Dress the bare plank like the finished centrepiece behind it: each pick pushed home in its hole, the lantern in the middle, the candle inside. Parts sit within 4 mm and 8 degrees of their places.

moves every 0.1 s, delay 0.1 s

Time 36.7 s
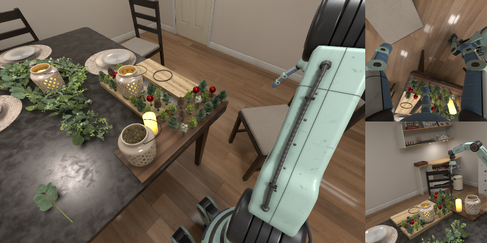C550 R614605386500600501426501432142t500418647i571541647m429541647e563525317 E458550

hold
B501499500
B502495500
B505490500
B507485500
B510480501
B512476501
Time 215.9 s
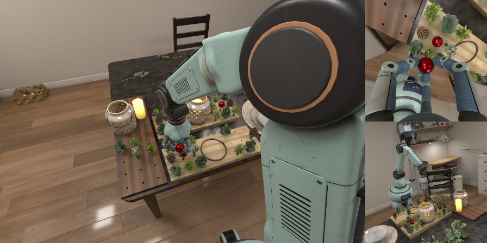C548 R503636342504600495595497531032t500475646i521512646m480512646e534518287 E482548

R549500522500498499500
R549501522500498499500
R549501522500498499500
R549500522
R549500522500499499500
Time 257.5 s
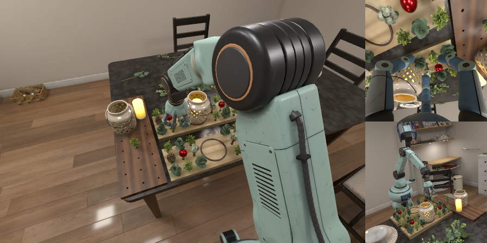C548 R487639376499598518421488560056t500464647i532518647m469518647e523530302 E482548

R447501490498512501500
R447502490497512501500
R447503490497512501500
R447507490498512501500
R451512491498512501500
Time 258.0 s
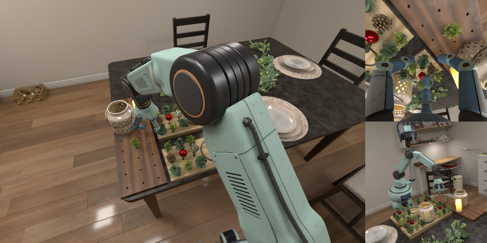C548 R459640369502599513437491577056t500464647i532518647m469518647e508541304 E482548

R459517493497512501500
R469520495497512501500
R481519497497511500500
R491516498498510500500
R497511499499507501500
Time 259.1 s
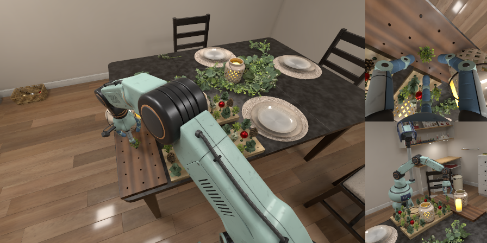C548 R441652365504600506459496591056t500464647i532518647m469518647e497555307 E482548

R499521501
R499527501
R500525500
R501520500
R501513500
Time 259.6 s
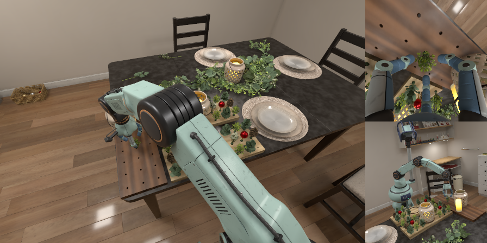C548 R441663366504600506459496591056t500464647i532518647m469518647e495561310 E482548

R500506500
hold
hold
Rt500506500i495498500m505497500
hold
Rt500506500i495498500m505497500
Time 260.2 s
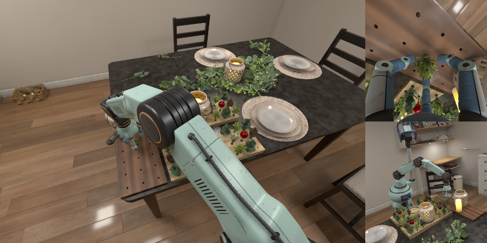C548 R441665366504600506459496591052t500467647i530517647m470517647e494562310 E482548

Rt500506500i495497500m506497500
Rt500502499i499499499m502499499
R500501500t500507497i493496497m508495496
R500501500t500511495i486492494m514491493
Rt500515495i482490493m518489493
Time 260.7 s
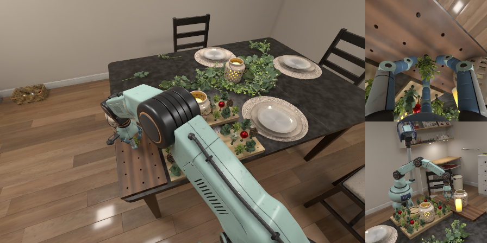C548 R441666366504600506459496591044t500471646i527515646m474515646e494562310 E482548

Rt500514495m517490493
R500498500
R500496500
R500493500
R500491500
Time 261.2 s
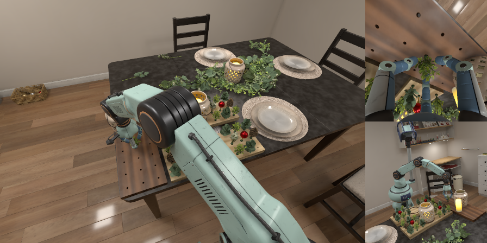C548 R441664366504600506459496591043t500472646i526515646m474515646e495561310 E482548

R500488500
R500484500
R500477500
R502470500500501500500
R510462501500503500500
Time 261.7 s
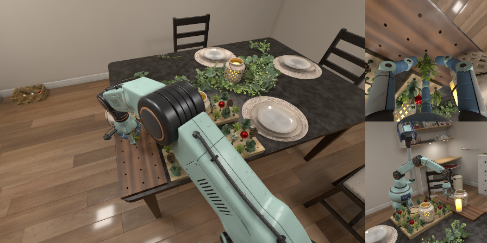C548 R441653366504600506460496591043t500472646i526515646m474515646e497555308 E482548

R521459500
R533463500499503500500
R542472500499503499500
R547482500500503499500
R550489500500503500500
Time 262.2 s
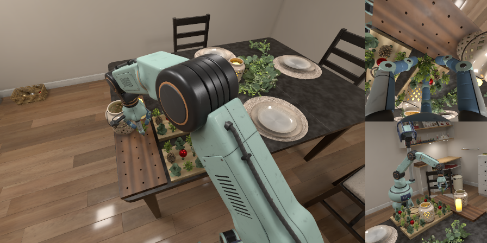C548 R460636366504600506465496594043t500472646i526515646m474515646e510539303 E482548

R552495500500503500500
R552498500499503499500
R552499500499502499500
R551500500500502499500m518492493
R551500500500503500500
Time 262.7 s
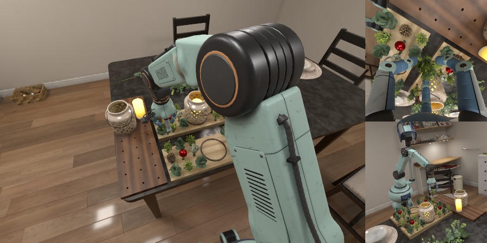C548 R488635366505600505469496595043t500472646i526515646m474515646e525528299 E482548

R552500500500503500500
R552500500500503499500
R551500499500503499500
R551500499500503499500
R552500500500503500500
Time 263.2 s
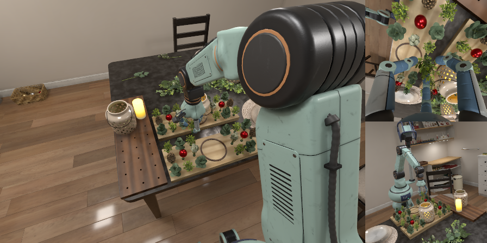C548 R517635367505600505475496597043t500472646i526515646m475515646e536522296 E482548

R552500500499503500500
R553500500499503499500
R552500500500502499500
R551501500500502499500
R551500500500503499500
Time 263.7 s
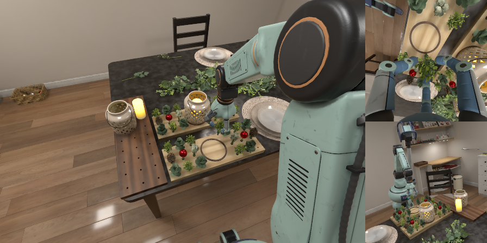C548 R545635367505600505480496598043t500472646i526515646m475515646e546520295 E482548

R552500500500503499500
R552501500500503500500
R551502500500503500500
R551505500500503499500
R550510500500503499500
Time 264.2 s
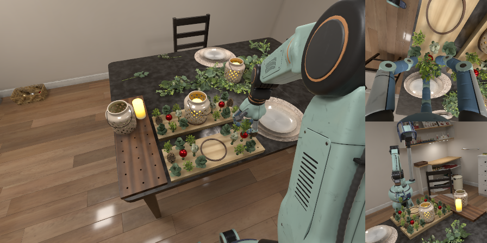C548 R574636368505600504485496599043t500472646i526515646m475515646e555522297 E482548

R547517500500503499500
R543524500500503499500
R532529500500503500500
R521531500
R511525499500502499500
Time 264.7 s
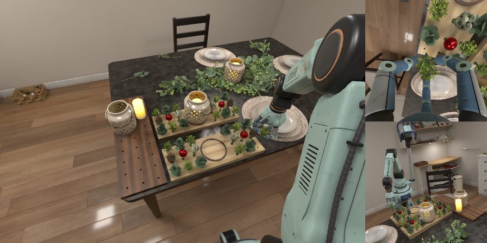C548 R594649368505600504490497599043t500472646i526515646m475515646e565529306 E482548

R504518500500503499500
R500512500
R500507500
hold
hold
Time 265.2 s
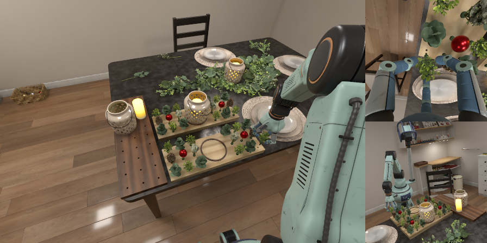C548 R595655368506600504493497600043t500472646i526515646m475515646e567532309 E482548

hold
R498506499501500500500
R497512498
R498512499501500501500
R500508501
R502505501i482491493m517490493
